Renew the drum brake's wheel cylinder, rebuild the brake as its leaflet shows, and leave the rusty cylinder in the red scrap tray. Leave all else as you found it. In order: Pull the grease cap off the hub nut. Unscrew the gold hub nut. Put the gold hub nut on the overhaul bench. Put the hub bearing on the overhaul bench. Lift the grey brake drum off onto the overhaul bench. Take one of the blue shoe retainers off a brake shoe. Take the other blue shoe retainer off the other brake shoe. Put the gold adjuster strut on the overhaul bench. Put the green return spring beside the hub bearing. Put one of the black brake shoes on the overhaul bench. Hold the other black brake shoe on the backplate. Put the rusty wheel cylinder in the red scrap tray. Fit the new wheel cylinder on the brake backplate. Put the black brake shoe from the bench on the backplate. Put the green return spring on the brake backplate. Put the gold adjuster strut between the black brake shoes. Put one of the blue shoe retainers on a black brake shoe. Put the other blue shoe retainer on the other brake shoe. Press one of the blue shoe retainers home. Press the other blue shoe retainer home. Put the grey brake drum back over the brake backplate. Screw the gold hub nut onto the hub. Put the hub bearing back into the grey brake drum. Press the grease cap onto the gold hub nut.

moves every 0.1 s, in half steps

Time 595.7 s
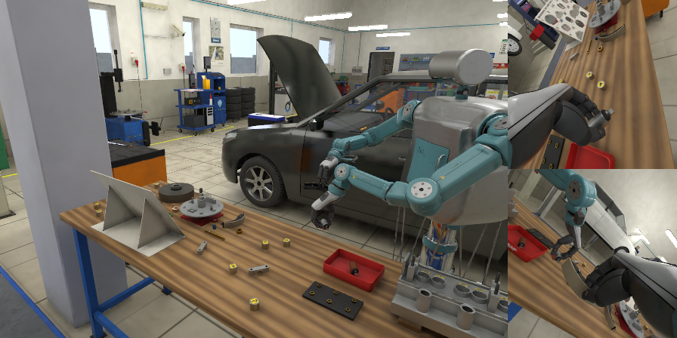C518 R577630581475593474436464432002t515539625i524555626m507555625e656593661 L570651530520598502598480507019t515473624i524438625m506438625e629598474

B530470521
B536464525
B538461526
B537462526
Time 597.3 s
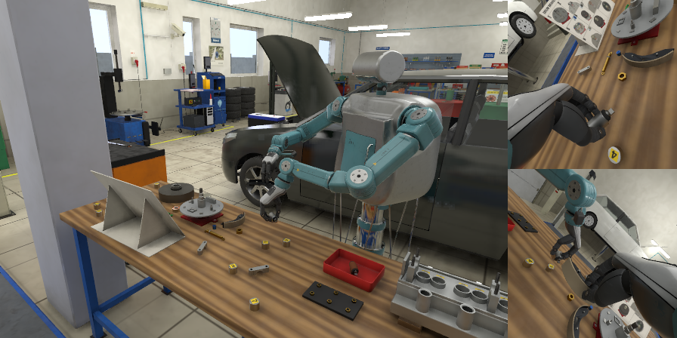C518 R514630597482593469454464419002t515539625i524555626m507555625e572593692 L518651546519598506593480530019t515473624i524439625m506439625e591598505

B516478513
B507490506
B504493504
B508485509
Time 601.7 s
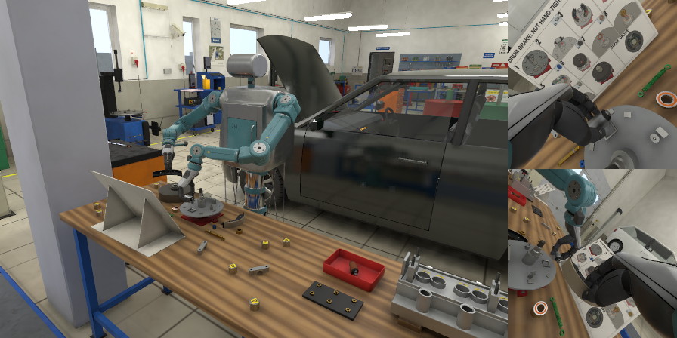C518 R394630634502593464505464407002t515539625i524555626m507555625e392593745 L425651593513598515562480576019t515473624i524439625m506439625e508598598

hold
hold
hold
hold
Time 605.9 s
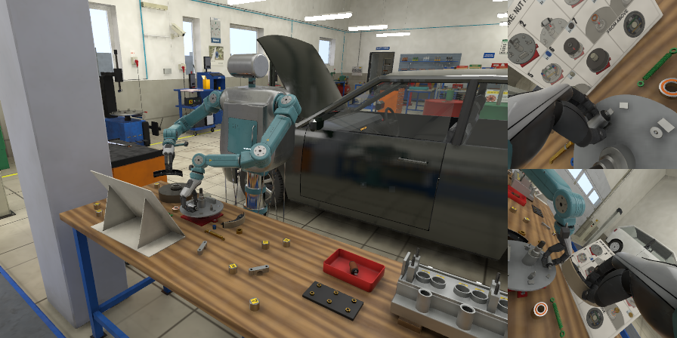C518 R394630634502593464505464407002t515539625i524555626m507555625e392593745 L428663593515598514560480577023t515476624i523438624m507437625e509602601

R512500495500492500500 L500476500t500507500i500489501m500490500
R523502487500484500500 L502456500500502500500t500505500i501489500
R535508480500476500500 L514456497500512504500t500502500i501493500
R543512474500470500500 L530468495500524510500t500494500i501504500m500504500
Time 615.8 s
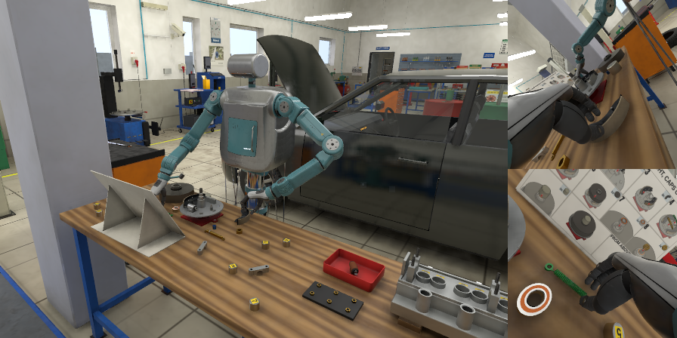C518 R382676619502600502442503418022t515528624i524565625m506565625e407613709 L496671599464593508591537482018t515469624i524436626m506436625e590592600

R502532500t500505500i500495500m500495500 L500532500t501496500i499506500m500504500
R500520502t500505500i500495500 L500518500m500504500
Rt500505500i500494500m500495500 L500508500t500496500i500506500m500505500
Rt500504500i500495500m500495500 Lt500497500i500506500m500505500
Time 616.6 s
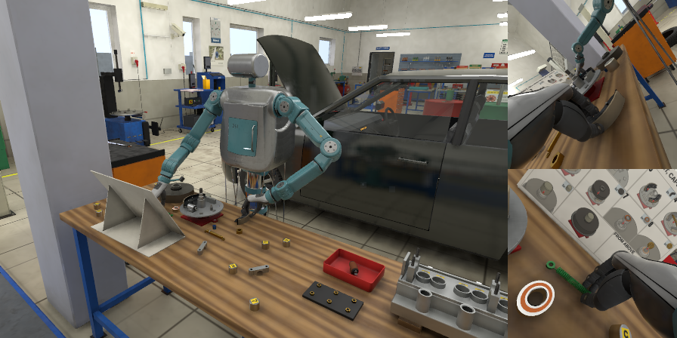C518 R382678619501600500443501418009t515533625i524557626m506557626e408613708 L495675600464593507591537482005t516467624i524447626m506446626e589595601

Rt502519494i498493496m500492496 Lt500491498i499504499m500501499
Rt502520493i498491496m499492496 Lt501484495i498507498m500503497
L502502500t502480493i497511496m499507495
L500490500t501483494m499508495
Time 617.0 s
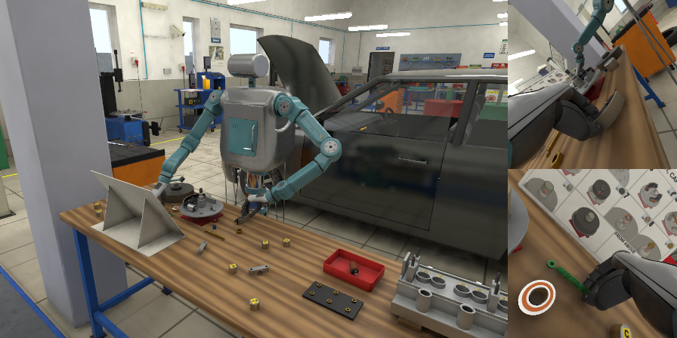C518 R382678619501600501443501418007t515535624i524557625m506557625e408613708 L496675600464593507591536482002t515463624i523447626m506446625e589595601

L498474500
L484454497500508500500m500508496
L468440495500516500500
L444432489500522500500
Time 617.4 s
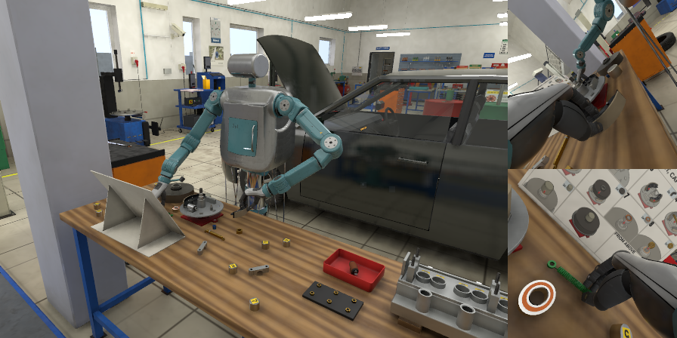C518 R382678619501600501443501418007t515535624i524557625m506557625e408613708 L491665599465593510590536475002t515463624i523448626m507446625e588590596

L425434486500526500500
L407446484500526502500
L399460483502526500500
L397472483502528500500e396520465
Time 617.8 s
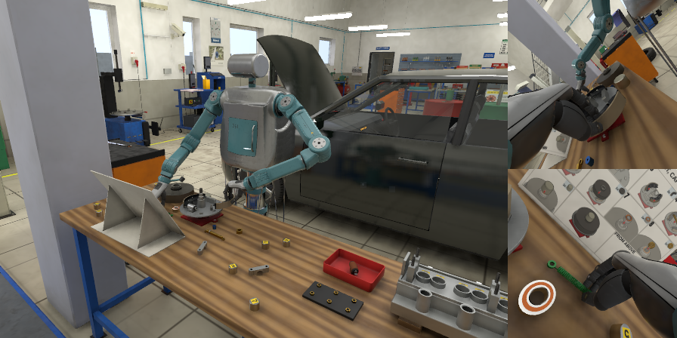C518 R382678619501600501443501418007t515535624i524557625m506557625e408613708 L471655596468593517583536458002t515463624i523448626m507446625e573590586

L401480483500526502500
L419490486500520502500
L438498489500514500500
L464506494500508500500
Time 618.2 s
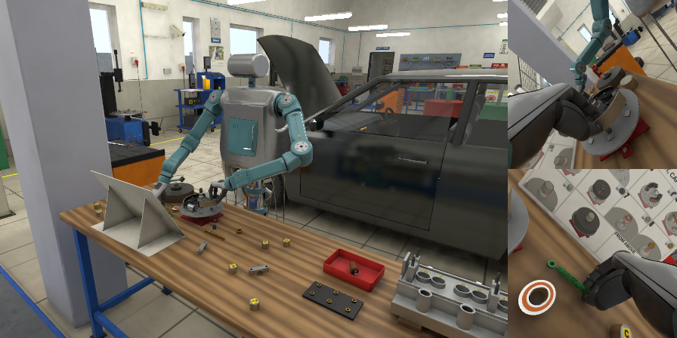C518 R382678619501600501443501418007t515535624i524557625m506557625e408613708 L456653594470593522576537447002t515463624i523448626m507446625e553594583

L484510497
L494506498
hold
hold
hold
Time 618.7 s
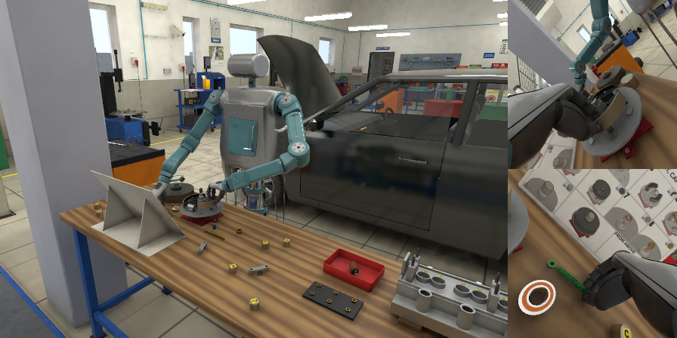C518 R382678619501600501443501418007t515535624i524557625m506557625e408613708 L454655593470593522576537446002t515463624i523448626m507446625e550595583

hold
L502500500
L502500500500498498500t503483494
L500500500502496496500
L500500500502496496500
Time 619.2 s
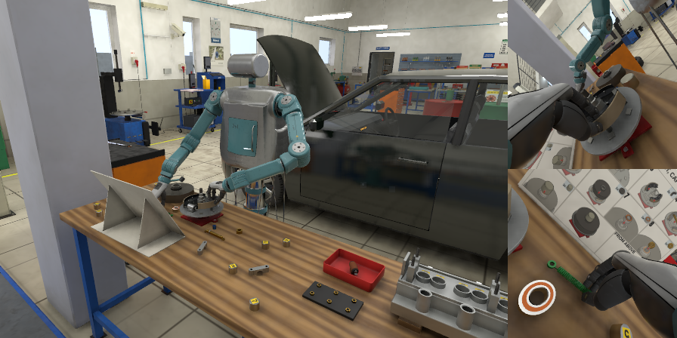C518 R382678619501600501443501418007t515535624i524557625m506557625e408613708 L455655593472593522578536448001t515463624i523448626m507446625e550595583

L500504498
L500506498
L498508500
L498510500
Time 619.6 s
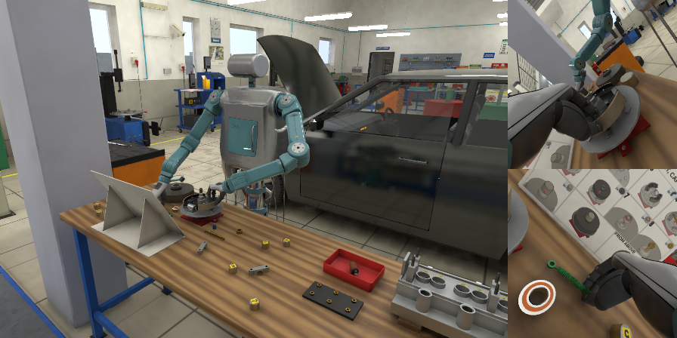C518 R382678619501600501443501418007t515535624i524557625m506557625e408613708 L455656593472593522578535448001t515463624i523448626m507446625e550595583

L500512500
L502512500
L500512500
L498510500
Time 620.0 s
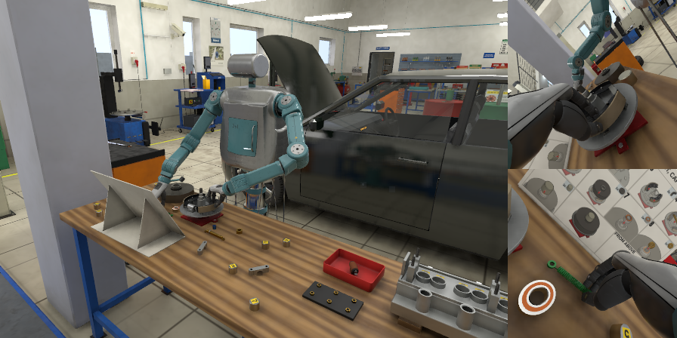C518 R382678619501600501443501418007t515535624i524557625m506557625e408613708 L455659593472593522578535448001t515463624i523448626m507446625e549597584

L498508500
L500506500
hold
Li498511495m499507497
hold
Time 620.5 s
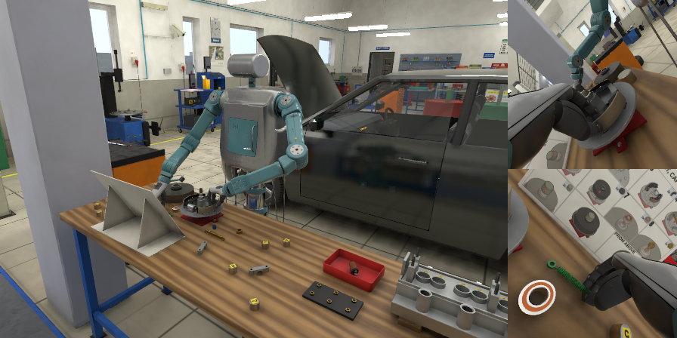C518 R382678619501600501443501418007t515535624i524557625m506557625e408613708 L455660593472593522578536448001t515463624i523448626m507446625e548597585

hold
R500494504 Lt501491497i498505498m499503498
R502480504t502517494i498492497m500493497 L500498500t500499500i499500500m501500500
R504454498 Lt500501500i499499500m500499500
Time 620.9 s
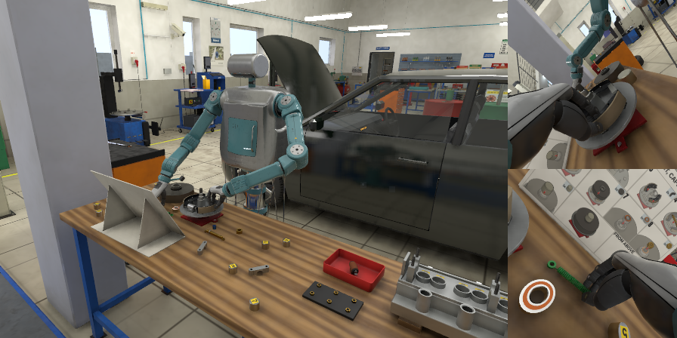C518 R382677619501600501443502418007t515535624i524557625m506557625e408613709 L455660593472593522578535448003t515464624i523447626m506445625e549597585

R508434496496502502500t502516494 Lt500502500i500498500m500499500
R520414493492502504500 Lt500502500i500498500m500498500
R535406490492502506500 L500496500t500502500i500497500m500497500
R551408484490502508500e498500502 L500482498500498500500t500504500i500497500m500496500
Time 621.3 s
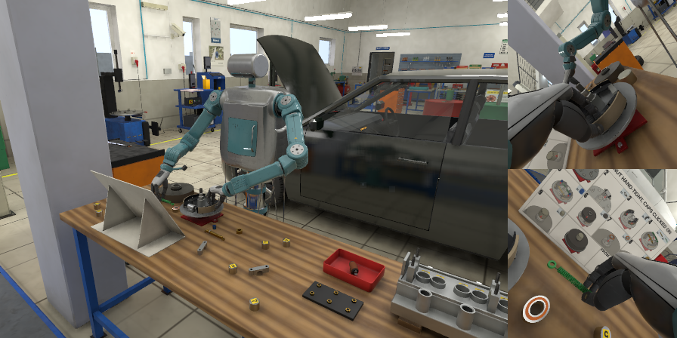C518 R386660618499600497442496418007t515535624i523557625m506557625e406613712 L455660593472593522578536448008t515467624i523445626m507443625e549597585

R563416479490502508500 L502468494500494498500t500502500i500498500m500498500
R577430474490502506500 L505472486500482496500t500507500i500490500m500493500e523472483
R589446470490502506500 L507484474500472492500t500505500m500493500
R598472469490502508500 L510494466500466490500t500503500
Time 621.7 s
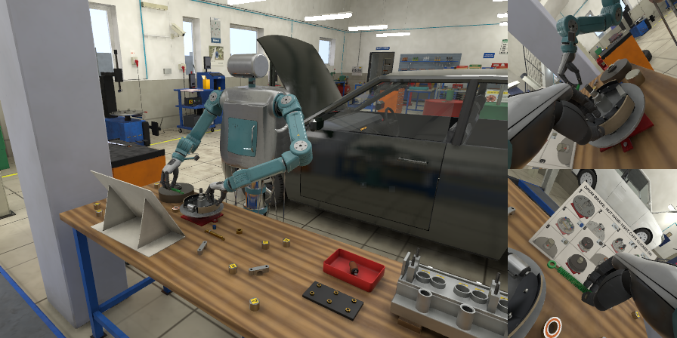C518 R402644612493599489441487420007t515535624i523557625m506557625e410615709 L456655590473594518585533458020t515472624i523437626m507437625e553592582

R600494467490502508500 L510500466500464490500
R594520468490502506500 L510502466500464492500
R581540472490502506500 L510502464500464492500
R559548481492502506500 L510506464500462490500
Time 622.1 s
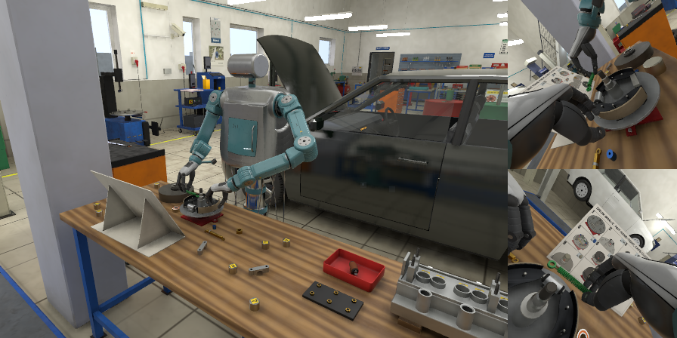C518 R421647605488598481441478423007t515535624i523557625m506557625e423620703 L458655582475596512595527483024t515473624i523434626m507434625e557587579

R535544490494500504500e524510501 L508506464502462490500
R514534497496500502500 L508506466502464490500
R506524500 L507508468502464490500
L510510466500462490500
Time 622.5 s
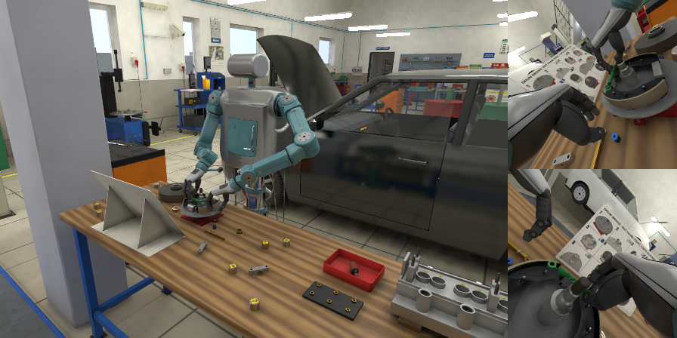C518 R426655604486597478441474424007t515535624i523557625m506557625e427622703 L459656575480598507598520509024t515473624i523434626m507434625e557583577

R500504500 L510512464500462490500
L508512462500462490500
L508512462500462490500
L508514464500462490500
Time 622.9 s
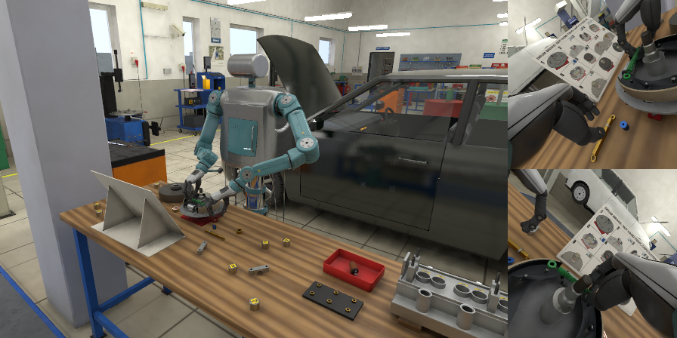C518 R426655604486597478441474424007t515535624i523557625m506557625e427622703 L462659567486599503593512536024t515473624i523434626m507434625e559590581

L508516466500462490500
L507516468500462490500
L507518468498462490500
L505520470498464490500
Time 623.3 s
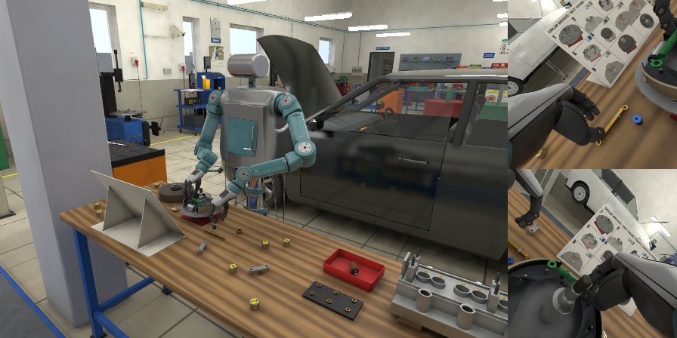C518 R426655604486597478441474424007t515535624i523557625m506557625e427622703 L464663560493600500579505561024t515473624i523434626m507434625e556596584

L505520474500466490500
Rt501515495i499493498 L505518480500472492500
L503516486500480494500
L500512492498488496500
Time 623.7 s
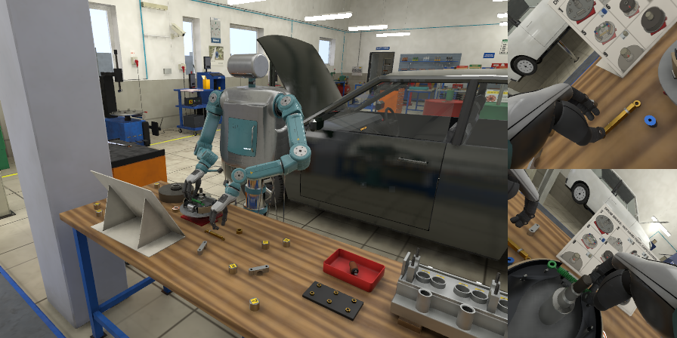C518 R426655604486597478441474424007t515535624i524557626m506557625e427622703 L465667555499600500565501576024t515473624i523434626m507434625e551599586

L500508496498492498500e490500500
L500504498
L500500498500498500500
hold
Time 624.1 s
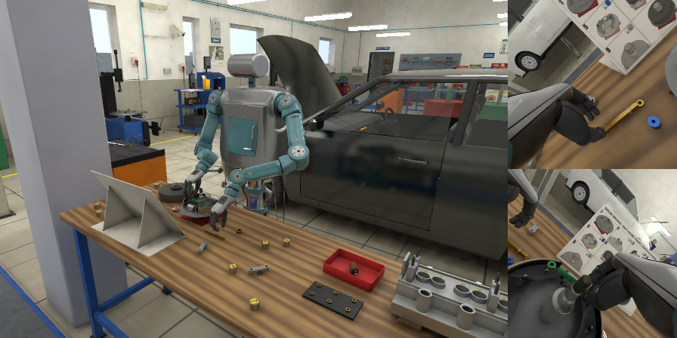C518 R426655604486597478441474424007t515535624i524557626m506557625e427622703 L465668555500600499562501578024t515473624i523434626m507434625e550599586

hold
hold
R504500502498500498500t501518493i498491496m500492496 L502518500
R504502504t502519493 L502536500502502498500
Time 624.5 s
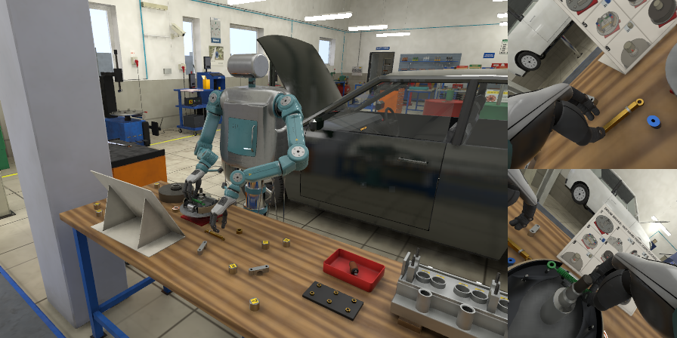C518 R427655604487597478441474424007t514535624i523557625m506557625e427622704 L465670555500600500562500578024t515473624i523434626m507434625e550600587

R502508504m500491496 L502546500
R500514500498498500500 L500544500500500500500t500497500i500504500m500503500
R500514498 L500532502t500495500i500506500m500505500
R498510498500500500500 L500518500t500495500m500505500
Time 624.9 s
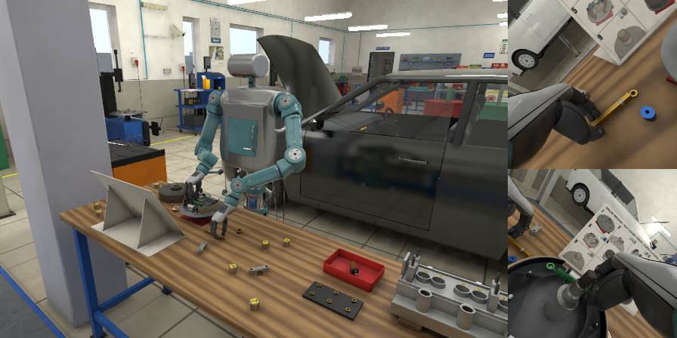C518 R427658604487596477441474424006t514536624i523556625m507557625e427622705 L465678555500600500563500578017t515470624i523438626m507437625e547603589

R502508502 L500508500t500496500i500506500m500505500
R504506504 Lt500496500i500506500m500505500
R502506502502496502500 Lt500496500i500506500m500505500
R500506500 Lt500496500i500507499m500505500
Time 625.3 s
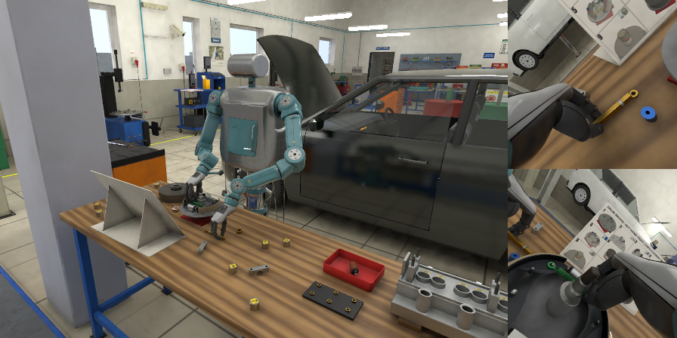C518 R427658604487596477442474423000t515541622i523554624m507555625e427622705 L465678554500600500563500578008t515466624i524443626m507443626e547603589

R500506498502502502500 Lt500501500i500502499m500506500
R498510498502508500500t502508497i500496499m499495497 Lt500495499i500504499m499502499
R498512500t501502499i500499500m499497498 Lt501487496i499506498m499504497
R498512500498498498500t501499501i501501501m500499500 Lt502479492i498509496m499506495
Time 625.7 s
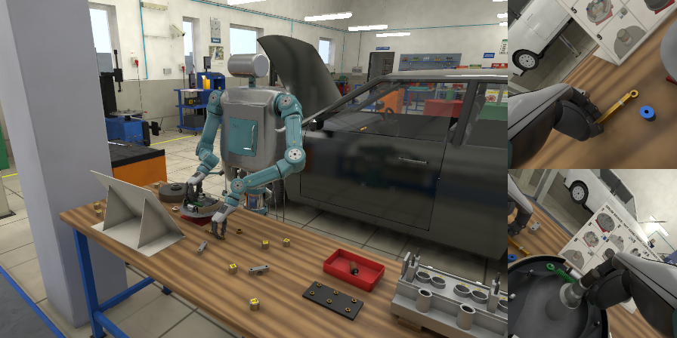C518 R427658604486596477440473424000t515541622i523552624m506555624e429623704 L465678555500600500563500578006t515465624i524445626m506444625e547603590

Lt502479492i498510496m499507496
R498512502m500499500 Li497511496m499509496
R498512500502500498500t501500500
hold
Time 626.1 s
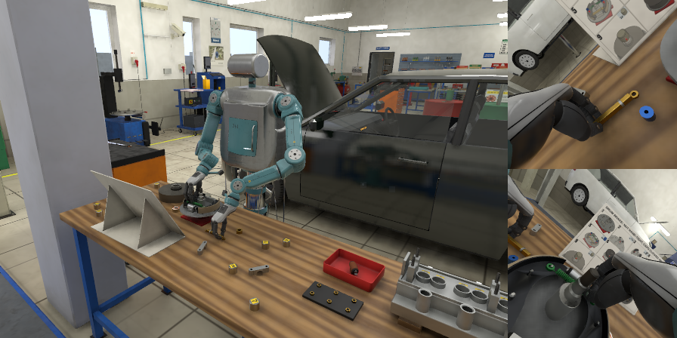C518 R427658604487596476441473424000t515541622i524553624m506555624e428623705 L465678555500600500563500578005t514464624i524445626m505444625e547603590

Lt503481493
hold
L502502498
R500506500m500499500 L500492498
R500500500t500499500m500501500 L500476498
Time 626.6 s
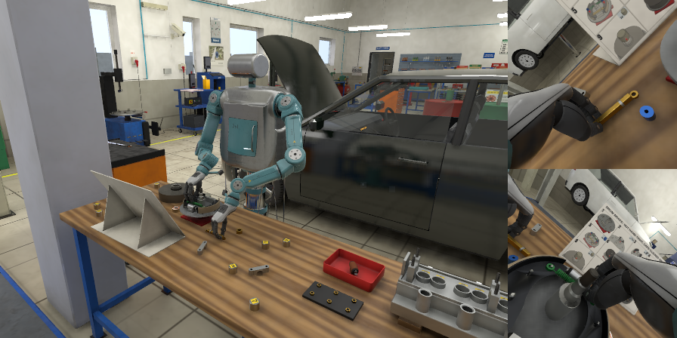C518 R427658604487596477441474424000t515541622i524554625m506555625e428623705 L465677555500600500563500578005t514464624i523445626m505444625e547603589

Rt500498500i500502500m500502500 L498450504
Rt500497500i500503500m500503500 L495428512
Rt500497500i500504500m500503500 L493410522502498502500e519470477
R498498500t500493501i500507500m500506500 L489400531
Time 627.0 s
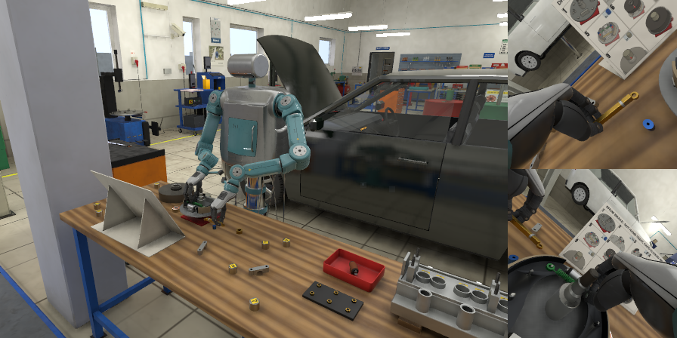C518 R427658604487596477441474424004t515538622i524557624m506558624e428623705 L464661558499600500562500579005t515464624i523445626m505444625e551599586

R498480502t500491502i500506501 L486398541
R498460510502498500500i500505501m500504501 L483402553502498500500
R492456536506494498500t500490501i500508501m500507501e469492521 L481408565
R487464563510492494500i500507500m500507501 L476418575
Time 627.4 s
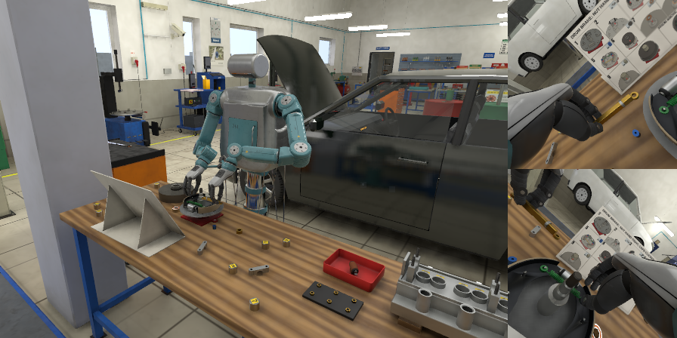C518 R426651609489597479443477421022t515528624i524565625m506565625e425622707 L461641570499600501561500579005t515464624i523445626m505444625e551595583

R482486583514490493500i500506500 L472430585502498500500
R482508595516488495500 L472446593502498502500e448506504
R480526595514488495500 L469464601502498502500e439514511
R482540591514488493500 L467484605e433524523
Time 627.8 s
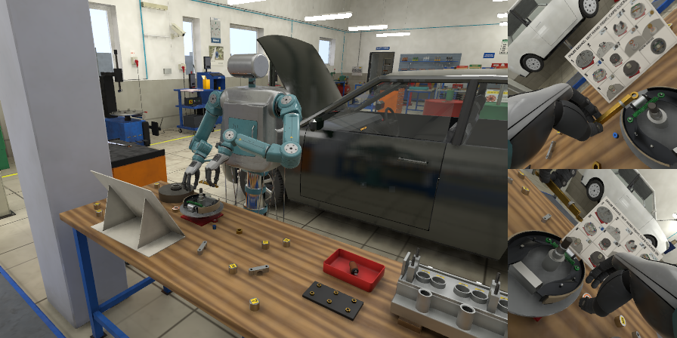C518 R422653629495599489449488415030t514525624i524569625m506569626e416619723 L455631590497600502560500580005t515464624i523445626m505444625e541596584

R484552579514488493500 L469514603e438534535
R487558565514488495500 L474544591502498500500e452538542
R490554546512492495500 L481574561e480538539
R495544528508494496500 L491590532e503532530
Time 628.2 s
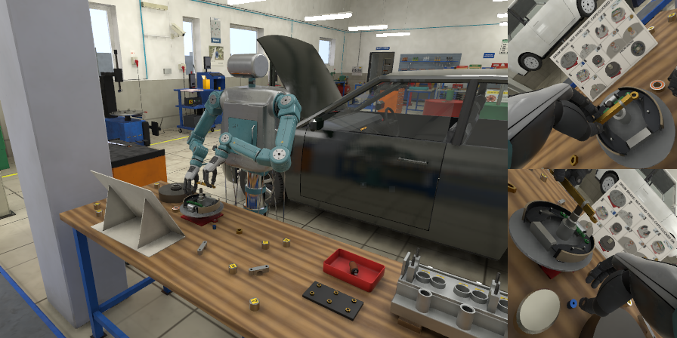C518 R420665642499600498455498411030t514524624i524569625m506569626e411615735 L450642607497600502559500581005t515464624i523445626m505444625e531604592

R497532514504496498500 L497582512
R498520508504498498500 L500564502t502481493i498512495
R498510504 L500544500
R500502500500500500500 L500528500
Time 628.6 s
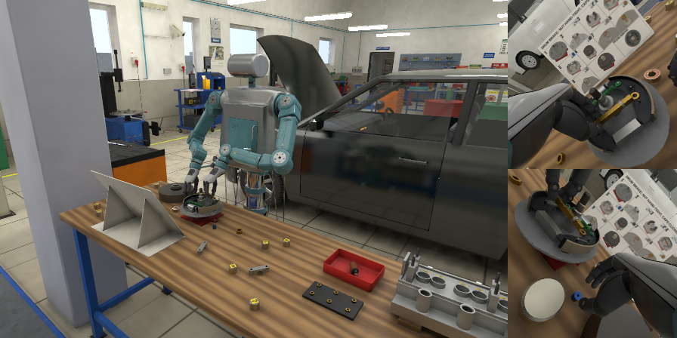C518 R419668644500600500456500410030t514524624i524569625m506569626e411614737 L449654607497600502559500581004t514464624i524445626m505444625e533608596

L500512500
hold
hold
L500500500
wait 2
R500516500 L502500500500500504500
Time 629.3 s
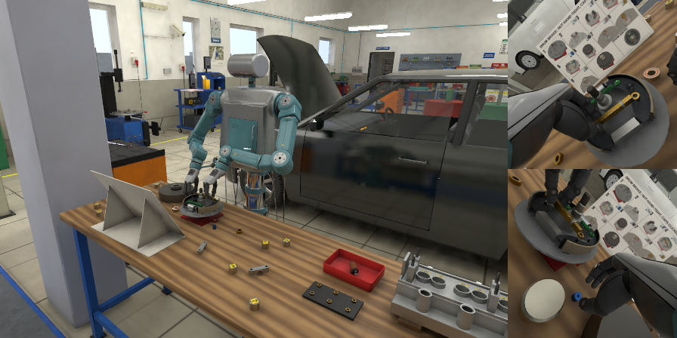C518 R420668643500600500456500410030t514524624i524569625m506569626e411614737 L449655607497600502559500581004t514464624i524445626m505444625e533608596

R502532502
R502540502 L502502502498498504500
R500538500t501502501i500497500m500497500 L500502502498498504500
R500528500t501508501i500492500m500491500 L500506502
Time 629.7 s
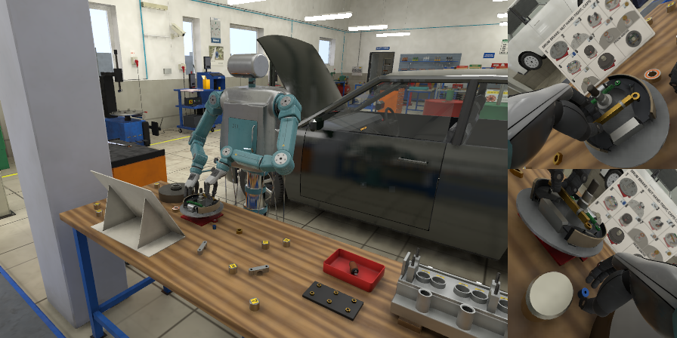C518 R420676644500600500456500410029t515525624i524569625m506569626e414616736 L450656608494600501559502581004t514464624i524445626m505444625e534609597

R500518500t501512500i500488500m500488500 L500510500
Rt500503499i500499499m500498499 L500512498
Rt500509498i499495499m500495498 L498508498
R500500500502500500500t500499500i500496500m500497500 L500506500
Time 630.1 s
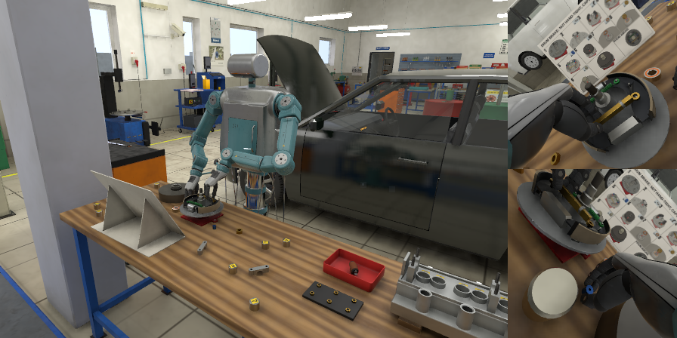C518 R420678644500600500456500410014t515533624i524562625m506561625e414616736 L449658607494600501559502581004t514464624i524445626m505444625e535610597

Rt500506498i500495499m500495499 L502504504
Rt501512496i499493498m500493498 L502504502498496500500
Rt502519493i498493497m499492496 L498506500496496498500
L498506500498502498500
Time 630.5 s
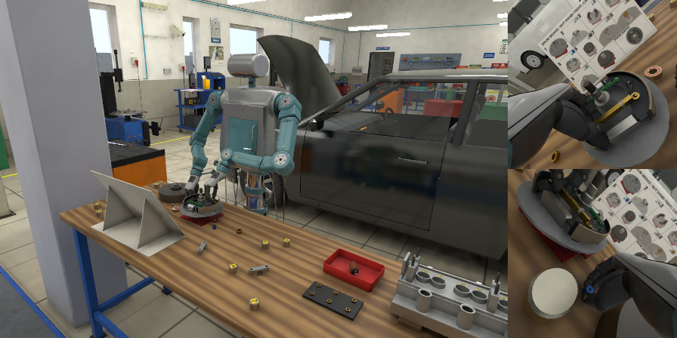C518 R420678644500600500456500410008t515535623i523558625m506558625e414616736 L450659608495600500557503582004t514464624i524445626m505444625e534610598

R500500500i499492497 L500504500500508498500
L502504500502506502500
Ri499491497 L500504498502498504500
Rt501515495
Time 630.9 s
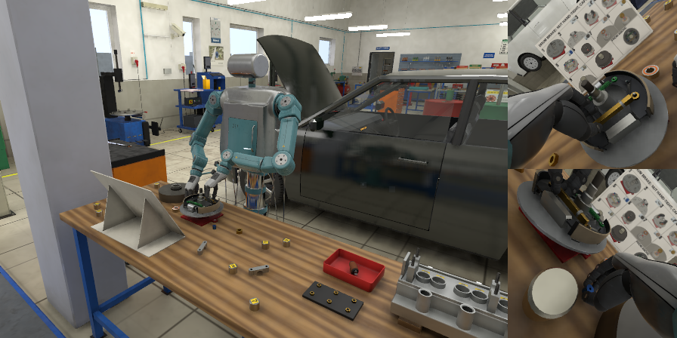C518 R420678644500600500456500410006t516536623i524558625m505557625e414616736 L450660608494600501559503581004t514464624i524445626m505444625e535610598

L500502500
hold
hold
Lt502490497i499506498m500504498
